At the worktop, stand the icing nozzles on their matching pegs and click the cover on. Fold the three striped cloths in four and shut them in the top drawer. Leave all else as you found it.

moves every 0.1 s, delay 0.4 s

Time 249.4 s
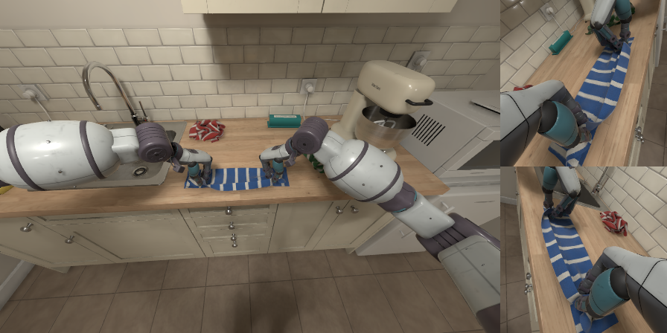C544 R523622367506600494428508569000t522543654i530563655m505561654e627602291 L454623362494600493438491422000t521453654i529435656m506435655e348541284 E495545

R500496501 L499496501500500499500
R500491502501500501500 L499491501501500499500
R500485504502500502500 L498485503503500498500
R501482505503500503500 L498480503503500497500
R501478505503500503500 L497477504503500497500
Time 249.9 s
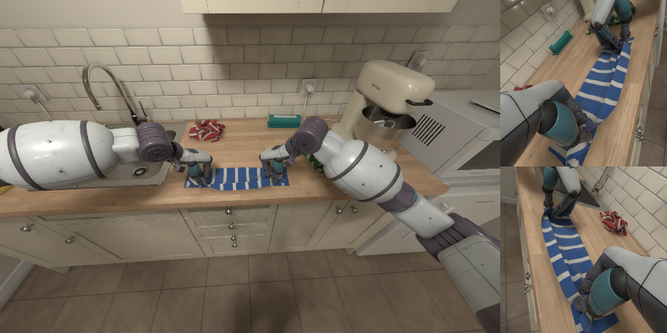C544 R523622367506600494428508569000t522543654i530563655m505561654e627602291 L454623363494600493438491422000t521453654i529435656m506435655e348541284 E495545

R501478505503500503500 L498477505504500497500
R501477506503500503500 L498477505504500497500
R500478507503500503500 L497477505503500497500e495491492
R500477507503500504500 L497476505503500497500
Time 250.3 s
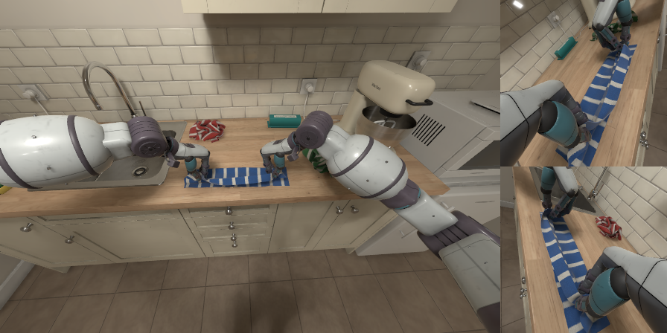C544 R524616369503600497428504569000t522543654i530563655m505561654e628600291 L454616364498600497438496422000t521453654i529435656m506435655e346540281 E495545

R500476506503501504500 L498475506504499497500
R501476506503501503500 L499476505504499497500
R500475506504500503500 L498475505504500497500
R500474506504500504500 L498474505504500497500
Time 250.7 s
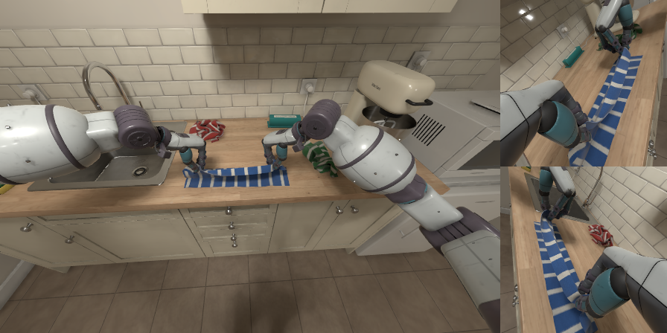C544 R524605372497600502428497569000t522543654i530563655m505561654e629598293 L453605367502600503438504422000t521453654i529435656m506435655e343536277 E495545

R500473506504501505500 L499472506505499496500e496493492
R501472506504501505500 L499472505505499496500e496492492
R501471505505501504500 L498471505505499496500e496494492
R500472505505501504500 L498472505505499496500e497497493
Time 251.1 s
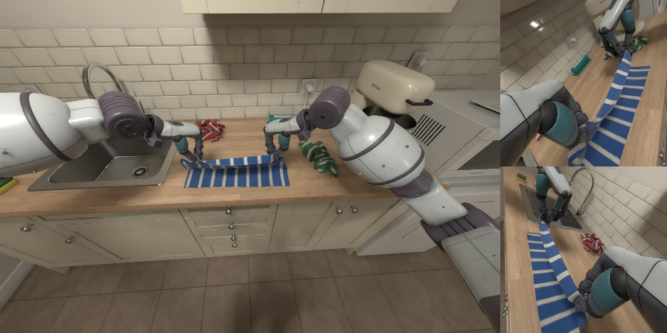C544 R524594374493599508429489570000t522543654i530563655m505561654e629595295 L452594369507599509439511422000t521453654i529435656m506435655e342535274 E495545

R500471506505501505500 L499471506506499496500e497495493
R500473507504501505500 L499474507505499496500
R500477508504501505500 L499477507505499496500
R500478509504501504500 L498477509505499497500
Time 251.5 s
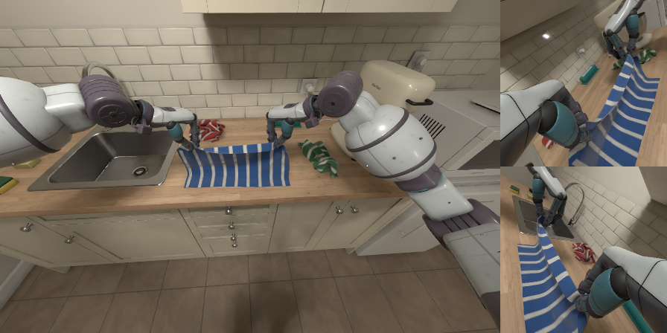C544 R523581377486598515431480570000t522543654i530563655m505561654e629593297 L452581372513598516441520422000t521453654i529435656m506435655e340532271 E495545

R499481510504501504500 L498480509505500497500
R499482511504500504500 L498482511505500497500
R499483513504500504500 L498484513504500497500
R500484515504500504500 L498484516504500497500
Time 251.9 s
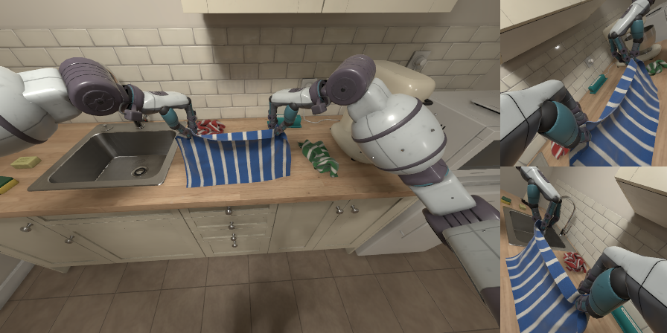C544 R523571380480596521434471569000t522543654i530563655m505561654e629591298 L452571375517596523444529423000t521453654i529435655m506435655e339530269 E495545

R500485517504500503500 L498485517504500497500e502497504
R499486519504500503500 L498485519505500497500e502496504
R498486521504500504500 L498486520505500497500
R498488522504500504500 L497488521504500497500
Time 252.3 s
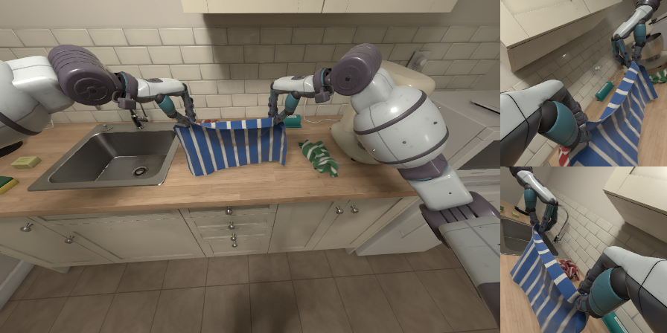C544 R523563386475593526436464567000t522543654i530563655m505561654e627590301 L451563381522593529445536425000t521453654i529435655m506435655e340530270 E495545

R499489523504500504500 L497490522504500497500
R499491523503500503500 L497490523504500497500
R498492521503501503500 L497493522504499497500
R498494517503501503500 L498494518503499498500
